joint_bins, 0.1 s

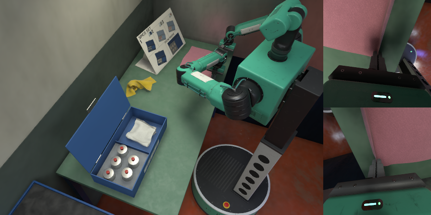R joints 66 71 -97 96 -103 59 -76, 508 -486 865, 4 1 -100, 96 26 4, 2. L joints 67 -15 -104 72 -112 78 21, 435 -233 865, 4 2 -100, -95 -31 -5, 2. Torso joints 762. Base. Camera -140 946 2135, 41 -46 -78, -75 -66 -1

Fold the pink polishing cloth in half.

130 128 129 128 130 132 125 0 129 130 130 130 130 128 126 0 128 128 128 128
